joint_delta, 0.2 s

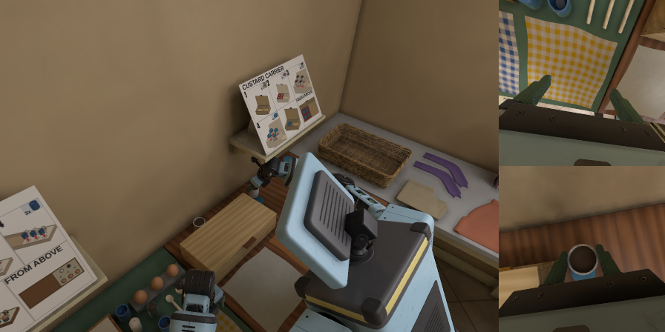R joints 105 31 -61 72 -126 79 -149, 732 -249 77, 49 2 -87, 5 -100 1, 52. L joints 95 67 -41 125 95 -115 55, 402 342 149, 0 0 -100, 0 -100 0, 110. Torso joints 339. Base. Camera 15 581 1141, 51 -57 -65, -75 -67 0

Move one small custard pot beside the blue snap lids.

R483541502589503524541494 B500500500
